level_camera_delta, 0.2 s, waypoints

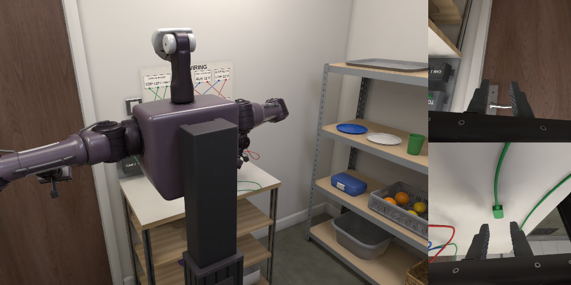R 34 738 1398, -49 77 -41, 64 -1 -77, 31. L -632 581 1098, -22 65 73, -96 0 -29, 31. Base. Camera 792, -1 36 93, 100 2 0

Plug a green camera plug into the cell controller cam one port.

R493516495498499503500 L500500500 B500500500
